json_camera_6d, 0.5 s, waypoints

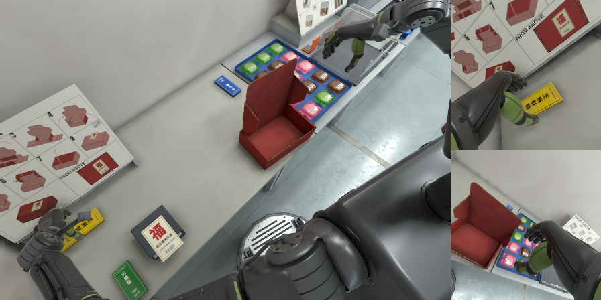R 327 -260 675, 0 49 87, -63 -68 38, 60, tips 15 9 124, 21 84 125, 4 85 125, -12 85 122, -28 87 109. L -479 237 729, -3 45 89, 69 66 -30, 74, tips 15 -2 125, 21 -92 125, 4 -92 125, -13 -92 122, -27 -92 108. Base. Camera 1597, 0 -48 -87
{"right": {"position": [0.327, -0.260, 0.675], "rotation": [-0.776, 0.552, -0.305, -0.631, -0.677, 0.378], "gripper": 0.060, "thumb": [0.015, 0.009, 0.124], "index": [0.021, 0.084, 0.125], "middle": [0.004, 0.085, 0.125], "ring": [-0.012, 0.085, 0.122], "little": [-0.028, 0.087, 0.109]}, "left": {"position": [-0.479, 0.237, 0.729], "rotation": [0.725, -0.604, 0.332, 0.688, 0.659, -0.304], "gripper": 0.074, "thumb": [0.015, -0.002, 0.125], "index": [0.021, -0.092, 0.125], "middle": [0.004, -0.092, 0.125], "ring": [-0.013, -0.092, 0.122], "little": [-0.027, -0.092, 0.108]}, "base": [0.000, 0.000, 0.000]}

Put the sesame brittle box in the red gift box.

{"right": {"position": [0.327, -0.260, 0.675], "rotation": [-0.775, 0.552, -0.307, -0.631, -0.678, 0.377], "gripper": 0.061, "thumb": [0.015, 0.009, 0.124], "index": [0.021, 0.084, 0.125], "middle": [0.004, 0.084, 0.126], "ring": [-0.012, 0.085, 0.122], "little": [-0.027, 0.087, 0.109]}, "left": {"position": [-0.479, 0.259, 0.771], "rotation": [0.725, -0.603, 0.334, 0.688, 0.659, -0.303], "gripper": 0.075, "thumb": [0.015, -0.002, 0.125], "index": [0.021, -0.092, 0.126], "middle": [0.004, -0.092, 0.125], "ring": [-0.013, -0.092, 0.122], "little": [-0.027, -0.093, 0.108]}, "base": [0.000, 0.000, 0.000]}
